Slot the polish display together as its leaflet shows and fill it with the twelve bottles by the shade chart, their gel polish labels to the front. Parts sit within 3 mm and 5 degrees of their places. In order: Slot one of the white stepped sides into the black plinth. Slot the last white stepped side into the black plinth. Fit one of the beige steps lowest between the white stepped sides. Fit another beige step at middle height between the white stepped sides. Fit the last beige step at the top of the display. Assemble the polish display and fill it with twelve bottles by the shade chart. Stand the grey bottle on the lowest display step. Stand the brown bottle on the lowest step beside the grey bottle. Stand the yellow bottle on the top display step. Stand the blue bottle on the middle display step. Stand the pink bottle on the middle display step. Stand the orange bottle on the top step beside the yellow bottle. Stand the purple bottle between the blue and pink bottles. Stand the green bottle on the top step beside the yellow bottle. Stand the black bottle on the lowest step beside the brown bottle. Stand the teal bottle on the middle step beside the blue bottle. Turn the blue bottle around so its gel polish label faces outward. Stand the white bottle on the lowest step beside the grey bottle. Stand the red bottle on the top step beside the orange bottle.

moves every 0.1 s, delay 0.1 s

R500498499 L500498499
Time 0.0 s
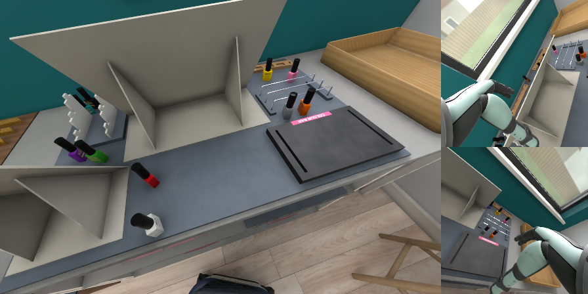C553 R560508286500600500513500599081t513490603i518589604m503590605e615501235 L461497307500600500487500401081t513510603i518411604m503410605e400496266 E509527

R500497498 L500496498
R499492497e499494498 L499492497e500493497
R499486497501500500500e499487494 L499487496501500500500e498486493
R499482496e499481492 L499482495e498480492
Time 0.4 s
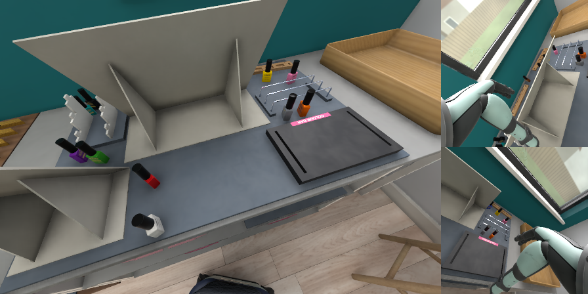C552 R559508286500600500513500599081t513490603i518589604m503590605e615502234 L461497307500600500487500401081t513510603i518411604m503410605e400496266 E509527

R500480496e499477492 L500479496e499477492
R500476498e498474491 L500476497501500500500e500474491
R500474499501500500500e497473492 L500474498e501473491
R500474499e497474493 L500474499e502473493
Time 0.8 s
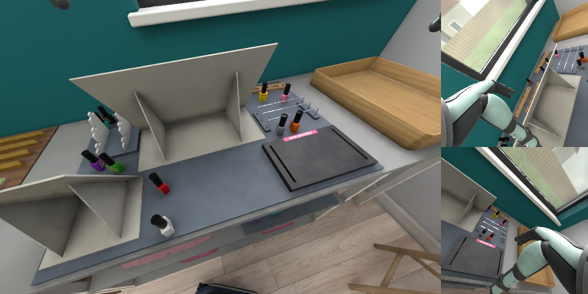C548 R561512293500600501514499599081t513490603i518589604m503590605e615505237 L463500314500600501486501401081t513510603i518411604m503410605e400499270 E509527

R500475499e497473493 L500475499e501474493
R500476499e497473493 L499476499e501475493
R500478499e497474493 L499477499e501476493
R499480499e498476494 L500480499e501477494
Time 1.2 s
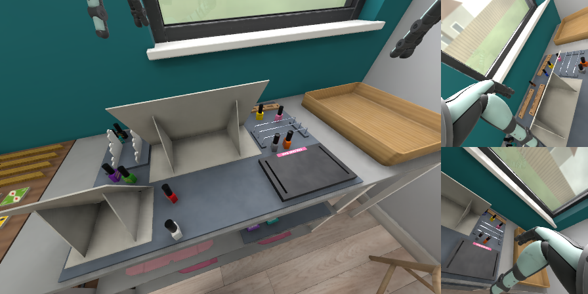C544 R562516301500600501515499599081t513490603i518589604m503590605e615508241 L464505323500600501485501401081t513510603i518411604m503410605e402502274 E509527

R500478499e497475494 L500478499e501476494
R500476500e496474494 L500477499e502475494
R500479499e497476495 L500479499e502477495
R500479499e497477495 L500479500e502478495
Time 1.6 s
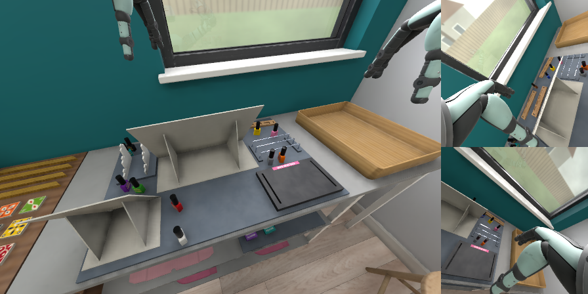C540 R564521310500600501515499599081t513490603i518589604m503590605e615509245 L466510332500600501485501401081t513510603i518411604m503410605e404503279 E509527

R500479500e497477495 L500479500e502478495
R500479500e496477496 L500479499e502479496
R499480499e497478496 L500480499e502479496
R500480499e497478496 L499480499e502479496
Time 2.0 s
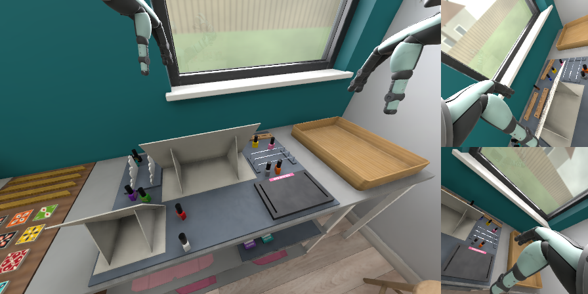C537 R565525316500600501515499599081t513490603i518589604m503590605e615510249 L467513339500600501485501401081t513510603i518411604m503410605e406505284 E509527

R500478499500500500500e496477496 L499479499e503479496
R500480499e496479497 L500480500e503480497
R500481500e497480498 L500480500e503480497
R500480500e497479497 L500480500e503480497
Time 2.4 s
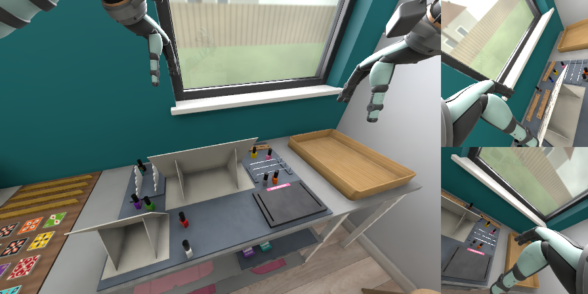C534 R566527323500600501515499599081t513490603i518589604m503590605e614512253 L468516345500600501485501401081t513510603i518411604m503410605e408507288 E509527

R500481499e497479497 L500481499500500500500e503481497
R500481499e497480498 L500481499e503481498
R500479500500500500500e496478498 L500480500e503480498
R500479500e496477498 L500479500e504479497
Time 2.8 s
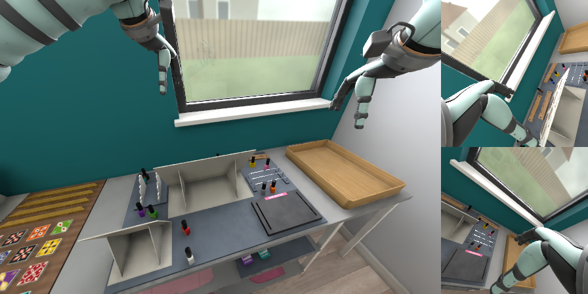C532 R567530328500600501516499599081t513490603i518589604m503590605e614513256 L469518351500600501484501401081t513510603i518411604m503410605e409509292 E509527

R500481500500500500500e496479498 L499480500e503481498
R500482500e497480498 L500482500500500500500e503482499
R499485500e498481498 L500486500e502483499
R499489499500500500500e499486499 L500490499499500500500e501487500
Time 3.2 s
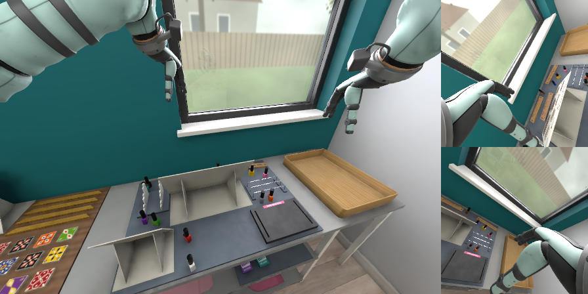C530 R568532333500600500516500599081t513490603i518589604m503590605e613514259 L470520355500600500484500401081t513510603i518411604m503410605e411511295 E509527

R500494499e499493500 L500494499e501494501
L500497500
hold
hold
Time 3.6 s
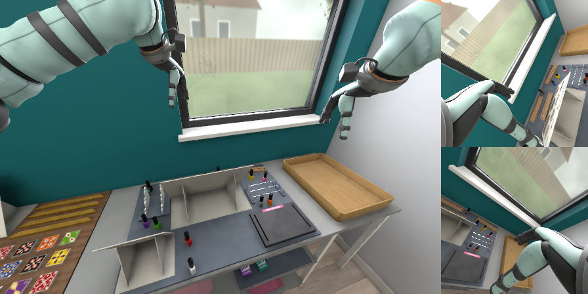C530 R568534334500600500516500599081t513490603i518589604m503590605e614514260 L470523357500600499484499401081t513510603i518411604m503410605e411511296 E509527

hold
hold
B501499497
B503496487
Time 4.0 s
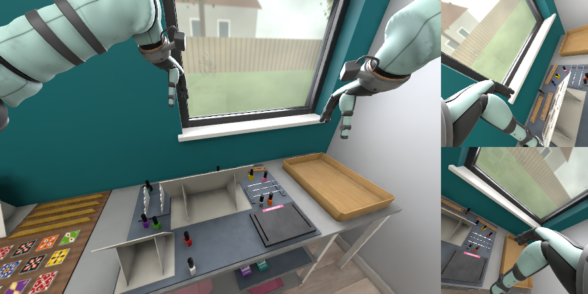C530 R568534334500600500516500599081t513490603i518589604m503590605e614514260 L470522357500600500484500401081t513510603i518411604m503410605e412511296 E509527

B506491471
B508487455
B511483444
B513480437
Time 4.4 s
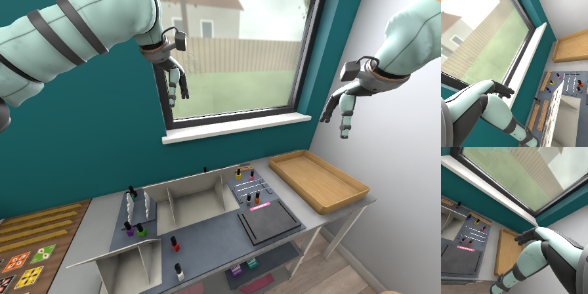C530 R569534334500600500516500599081t513490603i518589604m503590605e615514260 L471523357500600500484500401081t513510603i518411604m503410605e413511296 E509527

B513480434
B511481437
B510483446
B508487459
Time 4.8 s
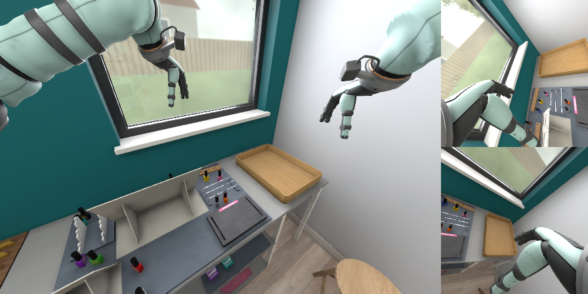C530 R568534334500600500516500599081t513490603i518589604m503590605e613514258 L470522357499600499484499401081t513510603i518411604m503410605e410511295 E509527

R496497498 B505493475
B502497490
hold
hold
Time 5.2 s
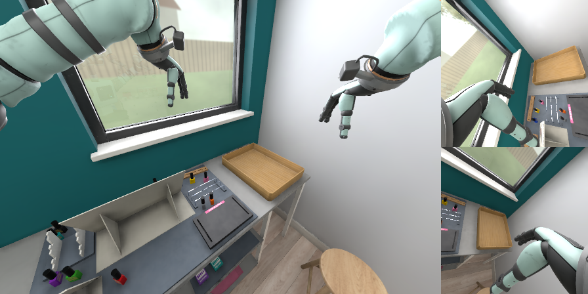C530 R568534334500600500516500599081t513490603i518589604m503590605e612514259 L470522357499600500484500401081t513510603i518411604m503410605e410511295 E509527

hold
hold
hold
hold
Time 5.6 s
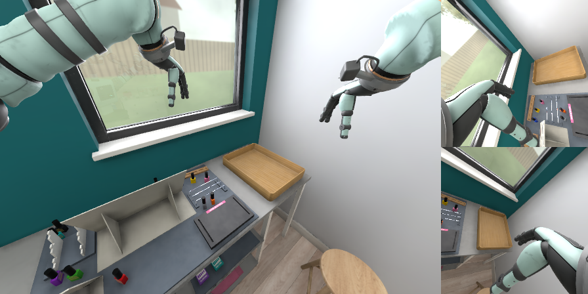C530 R568534334500600500516500599081t513490603i518589604m503590605e614514259 L470522357500600500484500401081t513510603i518411604m503410605e412511296 E509527

hold
hold
hold
B495503501
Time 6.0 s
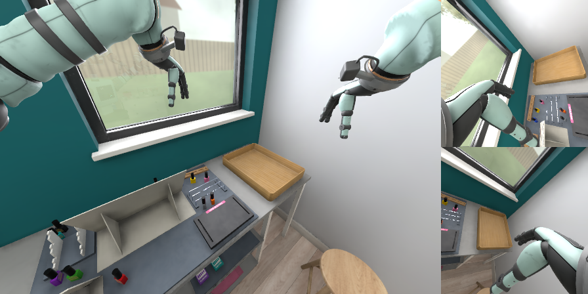C530 R568534334500600500516500599081t513490603i518589604m503590605e614514259 L470522357500600500484500401081t513510603i518411604m503410605e411511296 E509527

B486510503
B480515505
B482513504
B490507502
